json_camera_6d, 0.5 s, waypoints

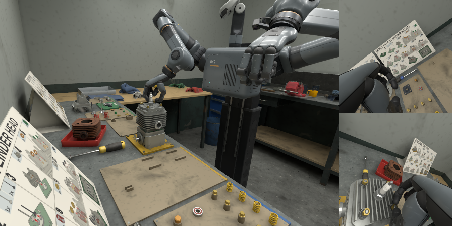R -70 -47 830, -4 96 29, -99 -7 11, 0, tips 16 35 107, 25 56 109, 6 44 67, -13 40 59. L 202 -64 441, -3 96 29, 77 -16 62, 6, tips 17 -30 108, 25 -62 109, 6 -44 75, -13 -40 66. Base. Camera 379, 4 -95 -29
{"right": {"position": [-0.070, -0.047, 0.830], "rotation": [-0.128, 0.284, -0.950, -0.991, -0.075, 0.111], "gripper": 0.000, "thumb": [0.016, 0.035, 0.107], "index": [0.025, 0.056, 0.109], "middle": [0.006, 0.044, 0.067], "ring": [-0.013, 0.040, 0.059]}, "left": {"position": [0.202, -0.064, 0.441], "rotation": [-0.643, -0.245, 0.726, 0.765, -0.162, 0.623], "gripper": 0.006, "thumb": [0.017, -0.030, 0.108], "index": [0.025, -0.062, 0.109], "middle": [0.006, -0.044, 0.075], "ring": [-0.013, -0.040, 0.066]}, "base": [0.000, 0.000, 0.000]}

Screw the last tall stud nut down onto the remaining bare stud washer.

{"right": {"position": [-0.065, -0.044, 0.831], "rotation": [-0.875, 0.106, -0.472, -0.482, -0.285, 0.829], "gripper": 0.000, "thumb": [0.018, 0.044, 0.104], "index": [0.024, 0.046, 0.104], "middle": [0.006, 0.045, 0.063], "ring": [-0.013, 0.041, 0.058]}, "left": {"position": [0.201, -0.064, 0.441], "rotation": [-0.646, -0.243, 0.724, 0.763, -0.164, 0.626], "gripper": 0.007, "thumb": [0.017, -0.031, 0.107], "index": [0.025, -0.062, 0.109], "middle": [0.006, -0.043, 0.074], "ring": [-0.013, -0.040, 0.066]}, "base": [0.000, 0.000, 0.001]}
